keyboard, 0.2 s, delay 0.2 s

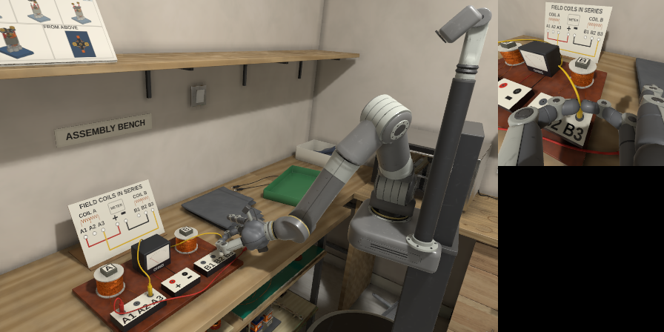R -62 665 1028, -86 42 29, 32 0 95, 0, tips 0 -14 156, 30 112 167, 0 9 158, -30 117 163. Base. Camera 743, 2 36 93, 100 -5 0

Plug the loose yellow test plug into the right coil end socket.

> a1 f3 x1 ring 0 -5 3
